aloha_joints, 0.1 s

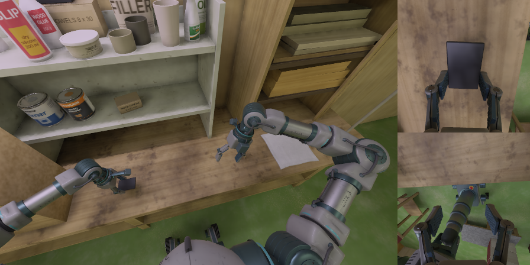R joints 121 63 -98 121 -58 85 -114, 373 -208 226, -10 29 -95, -14 -95 -28, 76. L joints 104 64 -110 115 -88 68 -45, 451 272 44, 6 -16 -98, -99 7 -8, 54. Torso joints 304. Base. Head -14 51. Camera 107 -19 779, 60 -15 -78, -25 -97 0
[1.808, 1.111, -1.913, 2.005, -1.534, 1.194, -0.784, 0.56, 2.107, 1.095, -1.712, 2.110, -1.010, 1.492, -1.992, 0.79, 0.304, 0.000, 0.000, 0.000, -0.251, 0.897]

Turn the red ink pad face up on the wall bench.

[1.776, 1.167, -1.869, 2.047, -1.474, 1.081, -0.873, 0.47, 2.048, 1.121, -1.699, 2.109, -0.953, 1.390, -1.985, 0.79, 0.304, 0.000, 0.000, 0.000, -0.251, 0.897]
